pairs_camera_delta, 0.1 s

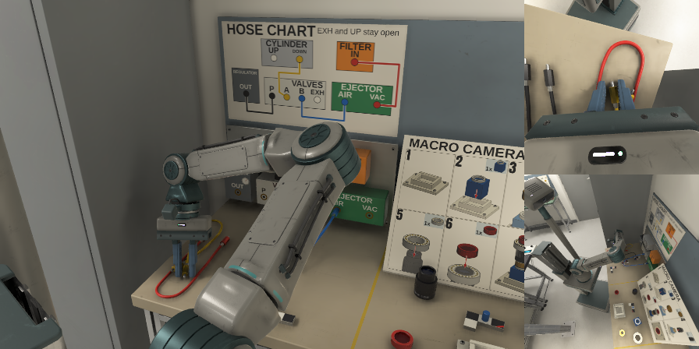R -168 211 1018, 1 100 7, -100 0 9, 20. Base. Camera 1490, -4 -90 -43

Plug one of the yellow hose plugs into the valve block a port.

position x=+8 y=-1 z=-1 | base forward=+0 left=+0 turn_left=+0.0
